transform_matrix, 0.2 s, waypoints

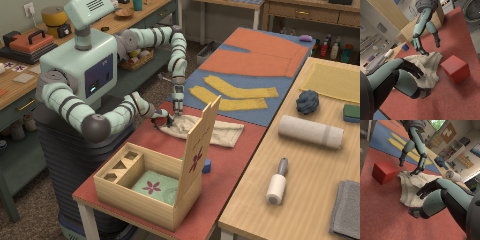R 374 40 32, -3 17 -99, 69 71 10, 36, tips 13 15 104, 18 64 105, 3 64 106. L 374 159 31, -6 -19 -98, -67 73 -10, 36, tips 12 -15 104, 18 -64 105, 4 -64 105. Base. Camera 1076 -1083 1004, -39 71 -58, 89 46 -3
right matrix: -0.720 0.694 -0.031 0.374 0.680 0.714 0.167 0.040 0.138 0.100 -0.985 0.032; gripper: 0.036; thumb: 0.013 0.015 0.104; index: 0.018 0.064 0.105; middle: 0.003 0.064 0.106
left matrix: -0.736 -0.674 -0.062 0.374 -0.655 0.733 -0.186 0.159 0.170 -0.096 -0.981 0.031; gripper: 0.036; thumb: 0.012 -0.015 0.104; index: 0.018 -0.064 0.105; middle: 0.004 -0.064 0.105
base: 0.000 0.000 0.000

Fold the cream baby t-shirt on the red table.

right matrix: -0.716 0.697 -0.031 0.374 0.687 0.712 0.142 0.041 0.122 0.080 -0.989 0.022
left matrix: -0.736 -0.674 -0.059 0.374 -0.655 0.732 -0.189 0.159 0.170 -0.100 -0.980 0.021; gripper: 0.035; index: 0.018 -0.063 0.105
base: 0.000 0.000 0.001
